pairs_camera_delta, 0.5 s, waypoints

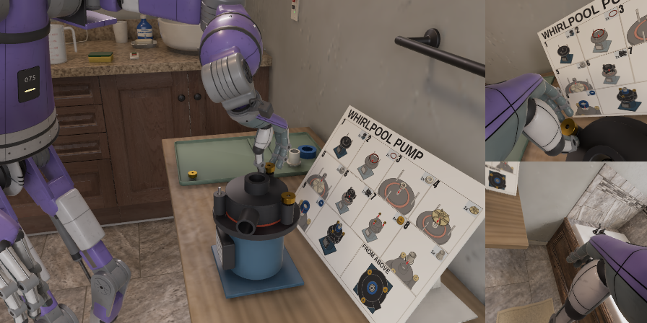R -289 151 526, -1 89 45, 89 21 -40, 96, tips 15 -12 123, 21 106 124, 4 106 125, -13 107 122. L 53 7 856, -1 90 44, -66 33 -68, 29, tips 15 -24 124, 24 -69 125, 6 -68 125, -10 -40 66. Base. Camera 596, 1 -89 -45

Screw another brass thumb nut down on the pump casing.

R: position x=+0 y=+0 z=+0 rotation rx=+0.0 ry=+0.0 rz=-0.1 | L: position x=+0 y=-2 z=-1 rotation rx=+0.5 ry=-17.4 rz=-8.9 grip=-8 thumb thumb_x=+1 thumb_y=-1 thumb_z=+0 index index_x=+0 index_y=+6 index_z=+0 middle middle_x=+1 middle_y=+6 middle_z=+0 ring ring_x=+0 ring_y=+0 ring_z=-1 | base forward=+0 left=+0 turn_left=+0.0
